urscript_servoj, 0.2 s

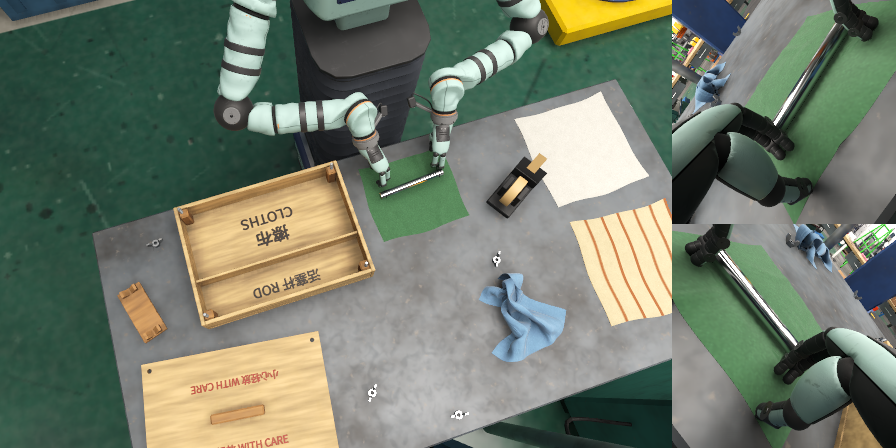R joints 36 38 -66 116 37 -91 97, 382 -77 865, 0 0 -100, 98 20 0, 32, tips 12 17 105, 17 62 106, 3 61 105. L joints 30 36 -60 117 36 -92 90, 381 82 864, 0 0 -100, -98 21 0, 32, tips 13 -17 104, 18 -61 106, 4 -61 106. Torso joints 337. Base. Camera 859 -358 2091, -29 10 -95, 31 95 1
servoj([0.6282, 0.6610, -1.1597, 2.0332, 0.6541, -1.5915, 1.6891]) # right
rq_move(153) # right
set_thumb([0.012, 0.017, 0.105]) # right
set_index([0.017, 0.062, 0.106]) # right
set_middle([0.003, 0.061, 0.105]) # right
servoj([0.5220, 0.6244, -1.0465, 2.0390, 0.6318, -1.6076, 1.5695]) # left
rq_move(155) # left
set_thumb([0.013, -0.017, 0.104]) # left
set_index([0.018, -0.061, 0.106]) # left
set_middle([0.004, -0.061, 0.106]) # left
set_torso([0.337])
set_base([0.000, 0.000, 0.0000])

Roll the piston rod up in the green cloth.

servoj([0.6292, 0.6619, -1.1647, 2.0256, 0.6483, -1.5740, 1.6777]) # right
rq_move(154) # right
set_thumb([0.013, 0.017, 0.105]) # right
servoj([0.5202, 0.6244, -1.0489, 2.0320, 0.6257, -1.5971, 1.5666]) # left
rq_move(153) # left
set_thumb([0.013, -0.017, 0.105]) # left
set_index([0.018, -0.062, 0.106]) # left
